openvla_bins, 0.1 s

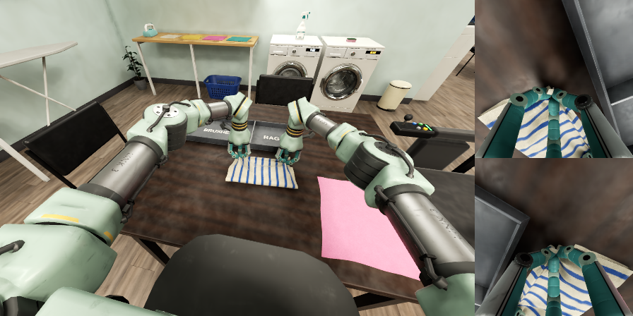R 209 10 738, 0 69 72, -17 71 -68, 0, tips 0 -5 147, 7 8 147, -7 4 141. L 9 -14 764, 1 70 71, 17 -70 69, 2, tips 0 5 147, 9 -8 146, -9 -5 141. Base. Camera 537, 0 -72 -70

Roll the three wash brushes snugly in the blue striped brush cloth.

127 123 121 127 129 129 0 128 128 128 128 128 128 128 128 128 128 124 121 128 128 128 2 128 128 128 128 128 128 128 128 128 128 128 128
